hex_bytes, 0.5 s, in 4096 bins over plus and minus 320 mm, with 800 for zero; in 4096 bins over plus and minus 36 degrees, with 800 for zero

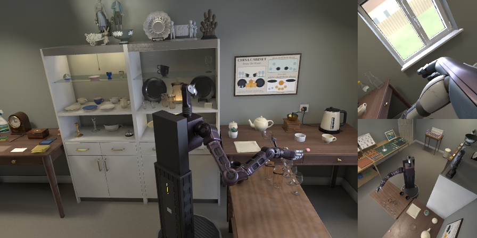R 657 748 1358, 59 26 76, 79 1 -62, 81, tips 13 -11 103, 18 88 105, 3 90 105, -11 91 102, -23 86 87. Base. Camera 1790, -2 35 94, 100 6 0

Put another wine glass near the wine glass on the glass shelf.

49F8868BE76074F80F000800800800800800800800800800800800800800800800800800800
